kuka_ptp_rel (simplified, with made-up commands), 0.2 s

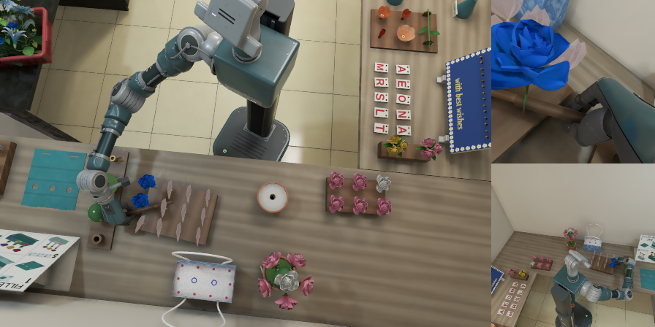R joints 46 37 -38 74 74 -67 -19, 630 -174 32, -13 16 -98, 79 61 0, 0, tips 15 40 122, 23 50 125, 5 50 123, -9 40 58, -21 40 52. Torso joints 693. Base. Camera 495 241 1238, -19 -11 -97, -49 87 0

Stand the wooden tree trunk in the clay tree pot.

PTP_REL {A1 0.12, A2 0.31, A3 0.16, A4 0.55, A5 -0.39, A6 -0.05, A7 1.39}
SET_thumb({thumb_x -0.9, thumb_y 0.3, thumb_z 0.6})
